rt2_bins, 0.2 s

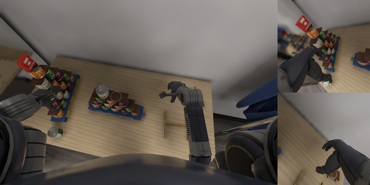R 409 -188 168, 0 0 -100, 100 -1 0, 68, tips 15 5 125, 24 88 126, 6 89 126, -10 40 66, -21 39 59. L 314 407 264, 0 -1 -100, -78 -62 0, 68, tips 15 -5 125, 24 -88 125, 6 -88 125, -10 -40 66, -21 -39 59. Base. Head 0 63. Camera 95 1 812, 45 0 -89, 0 -100 0

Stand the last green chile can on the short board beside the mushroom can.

0 130 95 110 128 129 128 74 128 128 128 128 128 128 128 128 128 128 128 128 128 128 128 124 138 129 129 128 158 73 128 128 128 128 128 128 128 128 128 128 128 128 128 128 128 128 128 128 128 128
